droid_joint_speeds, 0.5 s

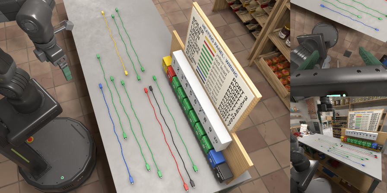R joints 55 2 71 0 107 -55, 192 -303 472, 0 0 -100, 0 -100 0, 110. Torso joints 478. Base. Camera 12 -908 1178, 37 36 -85, 70 -72 0

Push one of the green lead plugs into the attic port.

[0.00, 0.01, 0.00, 0.00, 0.00, 0.00, 0.00, 0.000, -0.004, -0.042, -0.098]
